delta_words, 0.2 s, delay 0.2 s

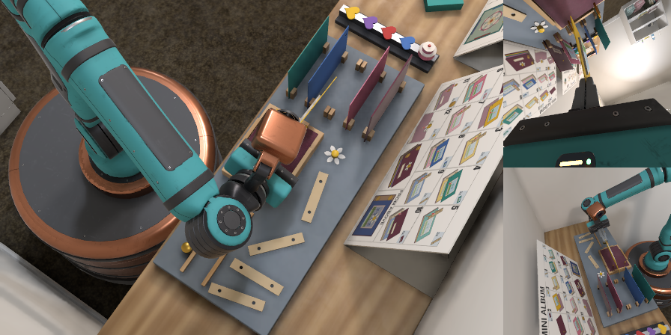R 14 941 433, 50 31 81, -78 -25 58, 0. Base. Camera 1140, -5 93 37, 100 5 0

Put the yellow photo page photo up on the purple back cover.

R left 12 down 11 near 19 tipaway 8 cw 3 tipleft 18 close 1 B500500500
